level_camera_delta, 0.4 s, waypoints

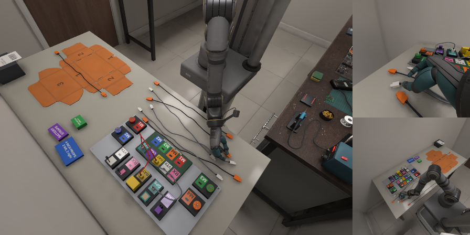R 223 657 291, 56 70 -44, -58 -5 -81, 7, tips 13 25 104, 13 53 105, 6 37 62. Base. Camera 696, 4 82 58, 100 -5 0

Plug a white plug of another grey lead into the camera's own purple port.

R498504491500465500502t500499500i500501500m500500500
